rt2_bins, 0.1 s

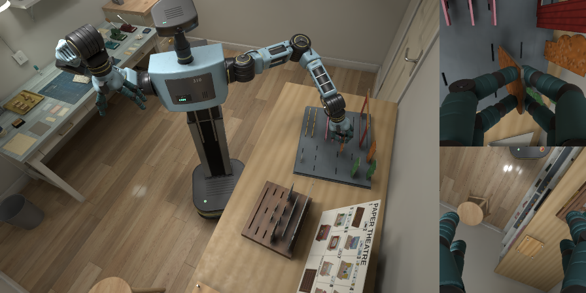R 367 -184 630, 0 0 -100, 0 100 0, 112, tips 19 -66 131, 19 66 131, -19 66 131, -19 -66 131. L 279 658 157, 14 33 -93, 37 86 36, 0, tips 19 13 131, 19 -2 127, -19 -1 127, -19 14 131. Base. Camera 998 146 1162, -61 -5 -79, 8 99 -13

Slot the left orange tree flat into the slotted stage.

0 128 128 128 128 128 128 0 128 128 128 128 128 128 128 128 128 128 128 128 133 115 130 127 129 127 255 128 128 128 128 128 128 128 128 128 128 128 128 128 128 128
